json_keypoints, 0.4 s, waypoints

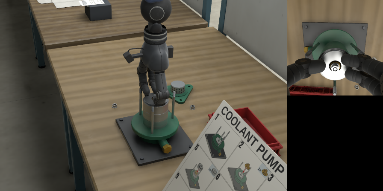R 186 -795 143, 1 -1 -100, 96 27 1, 30, tips 0 -28 159, 15 19 158, -15 29 162. Base. Camera -749 -729 752, 84 -3 -54, -3 -100 1
{"arm": {"points": [184.9, -793.9, 263.1, 162.4, -801.2, 142.9, 210.3, -787.9, 143.4], "thumb": [0.0, -28.2, 159.3], "index": [15.2, 19.1, 158.5], "middle": [-15.2, 29.0, 161.7]}, "base": [0.0, 0.0, 0.000]}

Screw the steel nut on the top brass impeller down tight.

{"arm": {"points": [184.3, -793.6, 263.4, 147.9, -804.7, 143.0, 223.5, -783.8, 143.8], "thumb": [0.0, -40.3, 164.3], "index": [15.2, 43.2, 167.6], "middle": [-15.2, 39.0, 166.5]}, "base": [0.0, 0.1, 0.000]}
